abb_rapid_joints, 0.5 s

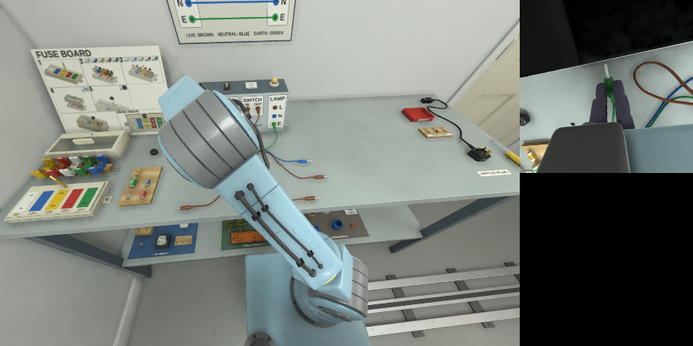R joints -64 36 -43 89 3 50 9, 570 324 898, 42 0 -91, 0 -100 0, 10. Torso joints 350. Camera 15 178 1331, 62 -5 -78, -9 -100 0
MoveAbsJ [-64.3,35.8,-43.1,88.7,3.3,49.6,8.5], vmax, fine, tool0;
g_MoveTo 9.7;
Set_torso [349.6];

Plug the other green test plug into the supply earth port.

MoveAbsJ [-60.2,38.3,-41.3,83.6,3.7,52.0,6.3], vmax, fine, tool0;
g_MoveTo 0.2;
